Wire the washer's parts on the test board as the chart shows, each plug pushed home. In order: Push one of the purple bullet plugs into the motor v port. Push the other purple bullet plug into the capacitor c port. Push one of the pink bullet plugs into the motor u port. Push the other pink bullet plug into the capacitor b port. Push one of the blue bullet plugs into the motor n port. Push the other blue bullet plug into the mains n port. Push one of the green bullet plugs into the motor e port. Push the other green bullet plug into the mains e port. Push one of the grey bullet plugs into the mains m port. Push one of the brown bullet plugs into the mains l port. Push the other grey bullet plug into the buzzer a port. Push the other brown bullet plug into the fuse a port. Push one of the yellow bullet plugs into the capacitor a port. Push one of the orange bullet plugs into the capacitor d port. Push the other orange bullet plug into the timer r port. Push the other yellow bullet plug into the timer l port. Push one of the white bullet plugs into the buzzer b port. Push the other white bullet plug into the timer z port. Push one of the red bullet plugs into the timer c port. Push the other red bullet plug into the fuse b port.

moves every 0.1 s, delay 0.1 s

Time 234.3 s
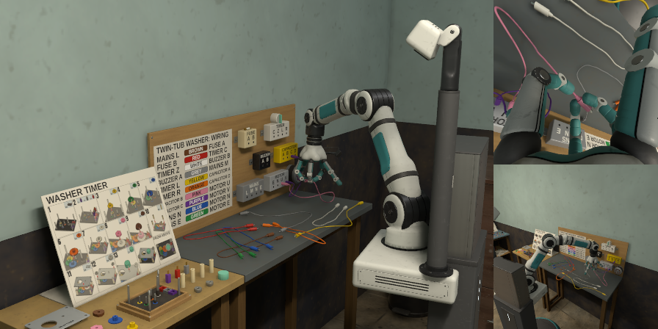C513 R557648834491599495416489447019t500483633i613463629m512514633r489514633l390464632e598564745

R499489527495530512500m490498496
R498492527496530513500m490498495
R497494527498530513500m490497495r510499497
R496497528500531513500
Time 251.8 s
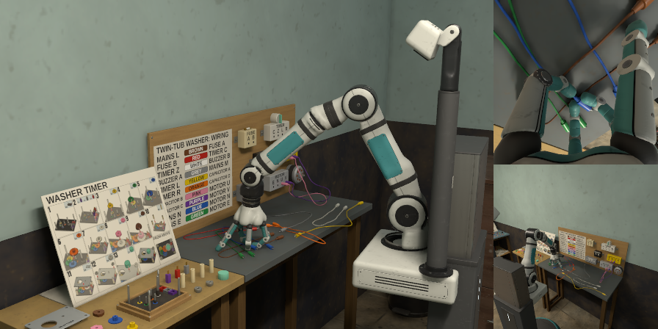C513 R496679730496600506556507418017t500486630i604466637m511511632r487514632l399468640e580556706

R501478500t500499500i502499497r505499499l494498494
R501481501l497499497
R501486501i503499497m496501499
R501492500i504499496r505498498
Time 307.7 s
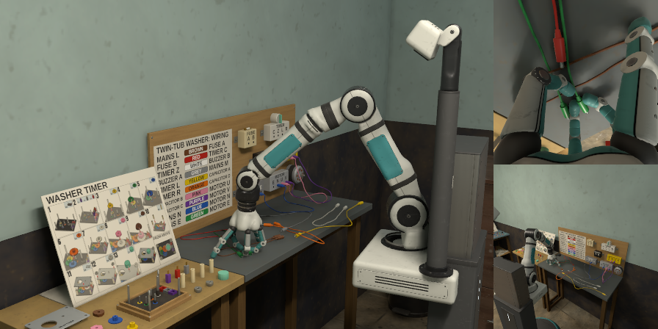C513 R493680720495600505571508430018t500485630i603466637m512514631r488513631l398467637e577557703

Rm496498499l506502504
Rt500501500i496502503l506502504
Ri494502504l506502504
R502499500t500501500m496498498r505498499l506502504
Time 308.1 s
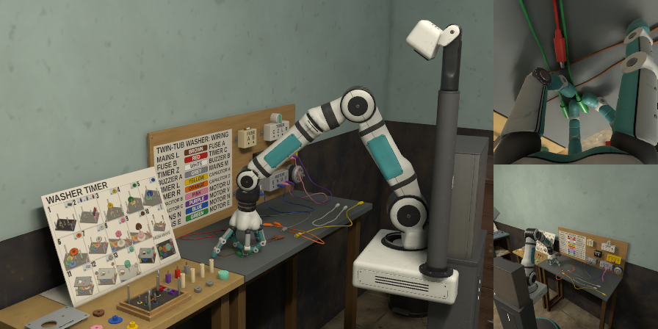C513 R493680720494600505571508430017t500486630i603467638m512513632r488512631l399467638e577557703

R502496500l506502504
R502491500t500502499l507502504
R501486500t500497503i511496491m497501501r502502501l487496490
R501480500t500496504i513496490m497502501r502503501
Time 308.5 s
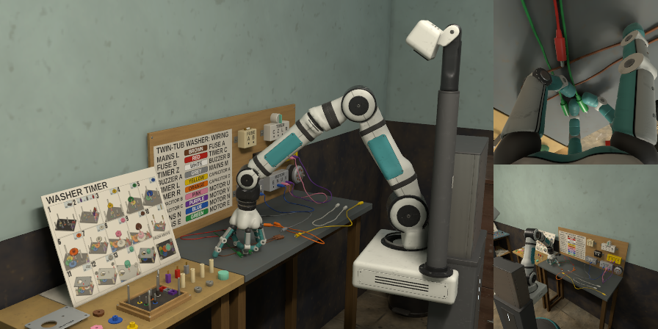C513 R493679720495600505571507430016t500486630i598468641m512512632r488512632l404469642e578557703

R501478500m496502501r503503501l486496489
R501480501t500499501i506498494m496501500r504502500l494498494
R501484501m495501499
R501491501t500500499
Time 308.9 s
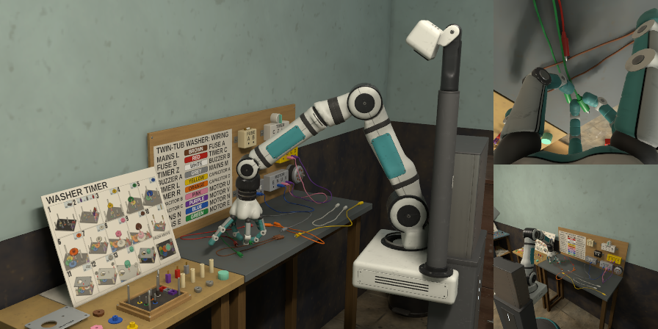C513 R493670720495600505571507430021t500483633i610464631m512514634r488515634l389464630e582555702

Rm495500498r505500498l500500501
R501499500i501500500m495499498l499500500
Rr506499497
Rm494499498
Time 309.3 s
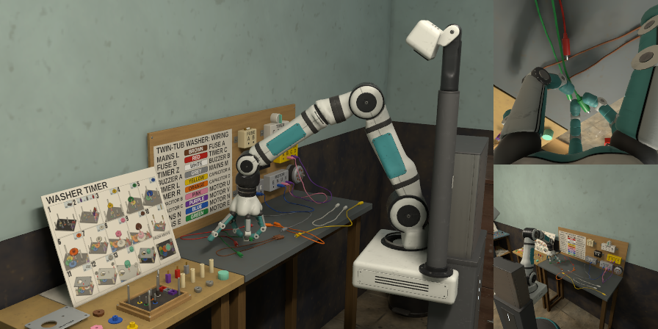C513 R493668720495600505571507430021t500483633i613463629m512515634r488515634l387463629e583554702

Rm494499497r506499496
Rr506498496
R505493499499502500500r507498496
R512482496499505499500m493499497
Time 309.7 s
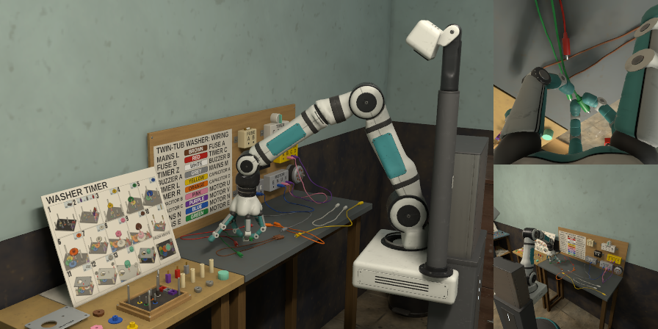C513 R493668720495600505570507429020t500483632i613463629m511514633r488515633l388464630e584554702

R518470493499509499500
R521462490498515498500r508498497
R520460491497520497500r508498496
R517460492495524497500m492499496
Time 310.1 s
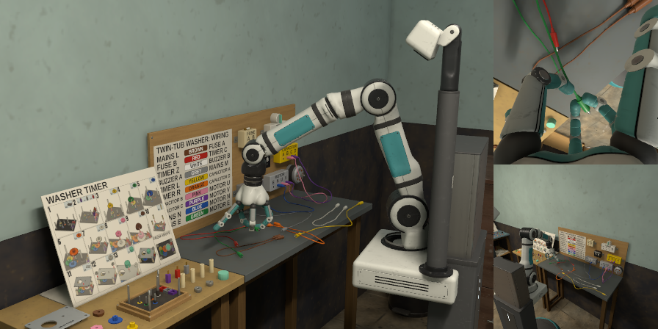C513 R499657717497600504560505420020t500483632i613463629m511514633r488515633l388464630e593551700

R513462494494527497500r508497496
R511465496493529497500r509497496
R508467497493530498500
R507468497493530499500
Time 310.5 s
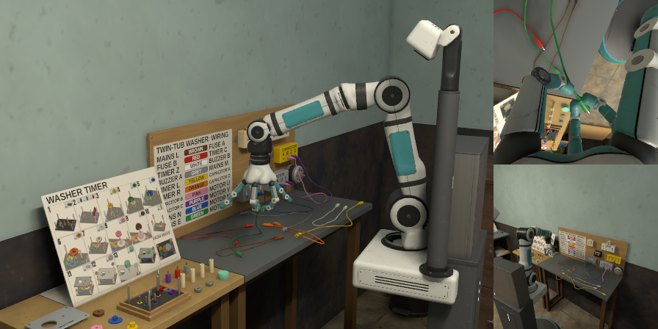C513 R505641714501600496525496403020t500483632i613463629m511514633r488514633l388464630e601549699

R505469498493530500500m491499496
R504471499493530501500
R502471500493530501500r510498495
R501471500494530502500
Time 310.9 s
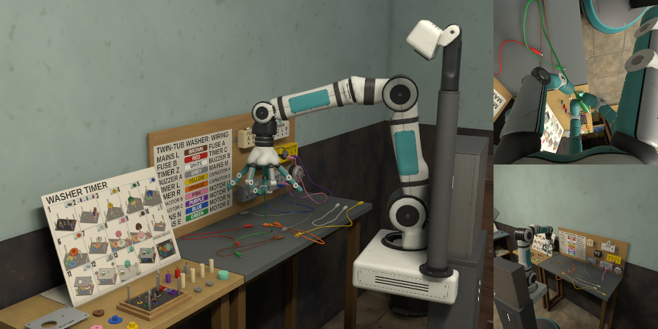C513 R507627713496599486479486403019t500483632i613463629m511514633r489514633l388464630e607548699

R500471500494531503500m490499496
R499470500494531504500
R497470502495530504500
R495470503495529504500r511498495
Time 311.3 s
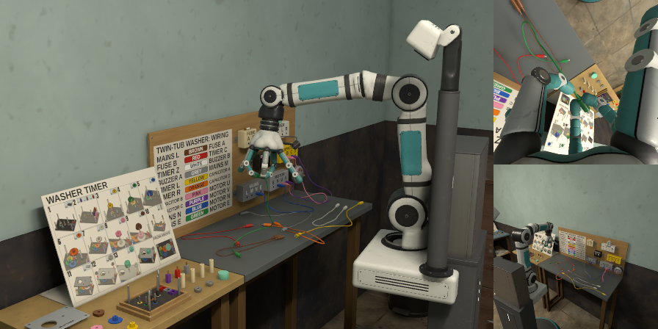C513 R506615712484597482439476425019t500483632i613463629m511514633r489514633l388464630e614548697

R493468503496529505500
R491466503497529506500m489499496
R489463504497528507500
R486461505497526508500
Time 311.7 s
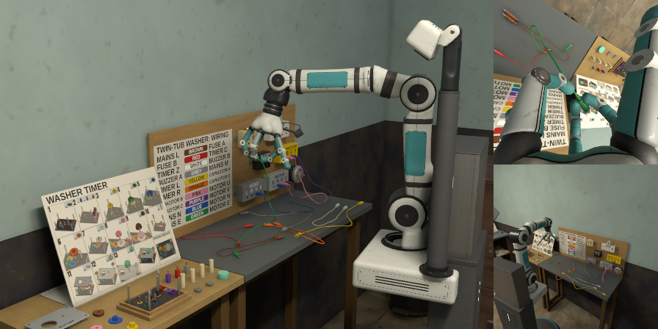C513 R502599714468594487413466464019t500483632i613463629m511514633r489514633l388464630e620548695

R483459507498524508500r512498494
R482457508499522508500m489499495
R480456510500520509500m488499495
R479455511500518510500
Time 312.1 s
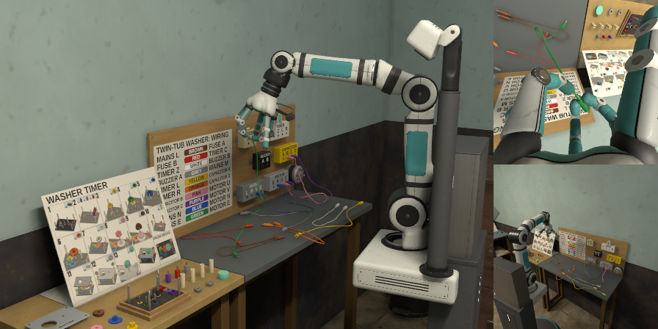C513 R493581717455589499411455497019t500483632i613463629m511514633r489514633l388464630e618548696

R480456511501516509500
R482459512501513509500m488500495
R485464511501510508500r513498494
R490471509501508506500
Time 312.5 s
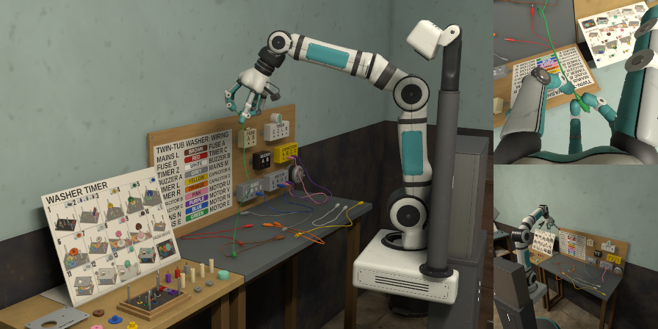C513 R484562722444582511419443516019t500483632i613463629m511514633r489514633l388464630e611548697

R495481506501505504500
R499491503501502502500r513498493
Rm487500494
hold
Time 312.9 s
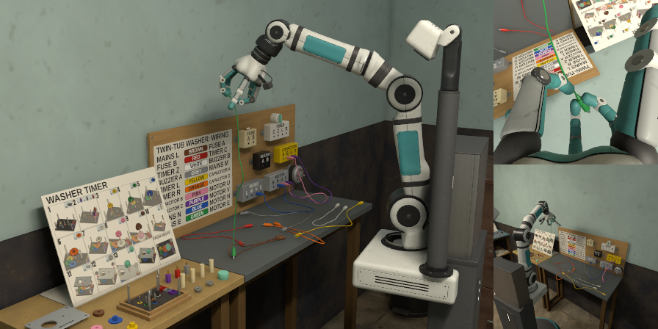C513 R481555724442580515423440520019t500483632i613463629m511514633r489514633l388464630e609548698

Rr514498493
hold
hold
Rm486500494
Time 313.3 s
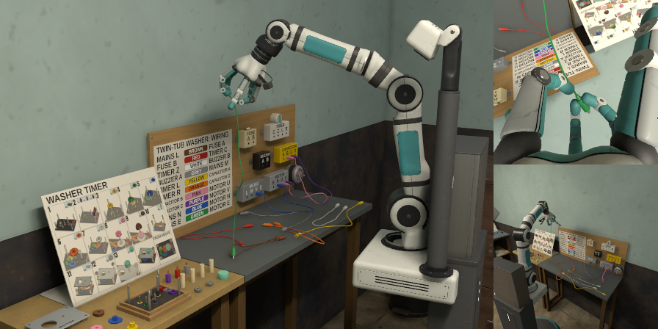C513 R481555724442580515423440520019t500483632i613463629m511514633r489514633l388464630e609548698

hold
hold
hold
Rr515498493
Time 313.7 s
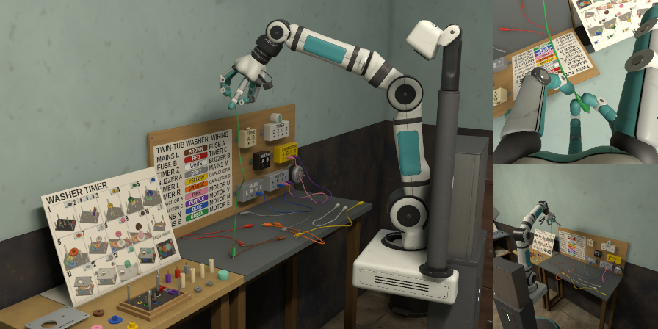C513 R482555724442580515423440520019t500483632i613463629m511514633r489514633l388464630e609548698

hold
Rm485500494
hold
hold
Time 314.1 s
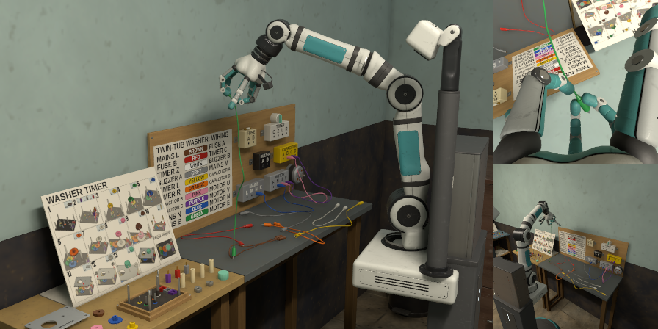C513 R482555724442580515423440520019t500483632i613463629m511514633r489514633l388464630e609548698

hold
hold
Rm485500493
Rr516497492
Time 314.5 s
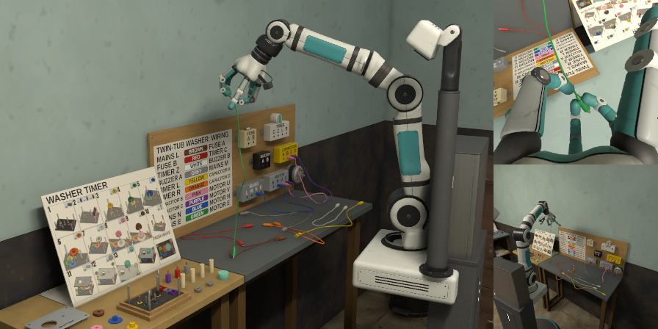C513 R482555724442580515423440520019t500483632i613463629m511514633r489514633l388464630e609548698

hold
Rm484500493
hold
hold
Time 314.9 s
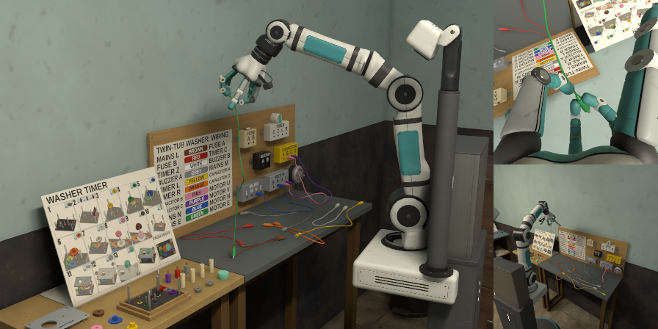C513 R482555724442580515423440520019t500483632i613463629m511514633r489514633l388464630e609548698

hold
R502492500500500502500
R503484500500501503500
R501483502501501503500
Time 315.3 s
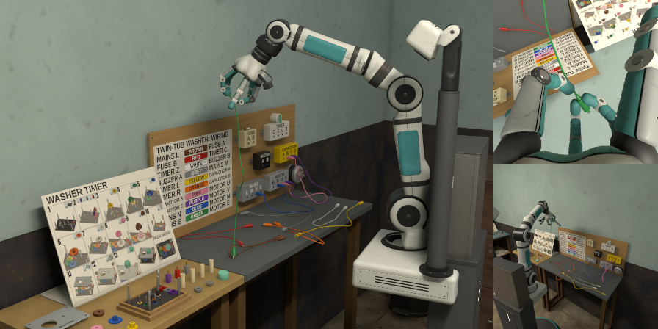C513 R481554723441579515423439520019t500483632i613463629m511514633r489514633l388464630e609548698

R496487506501502503500r517497491
R490491511501503504500m483500492
R485492516501503504500
R481494521501503504500
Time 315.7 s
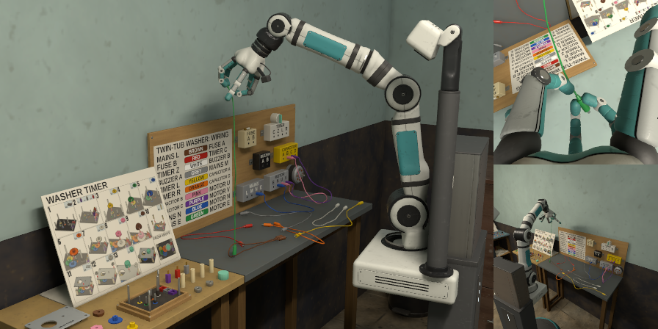C513 R478548726437576519428434522019t500483632i613463629m511514633r489514633l388464630e605548699

R479495524501504504500
R480495524502505504500
R483494522502504504500
R487495518501503504500
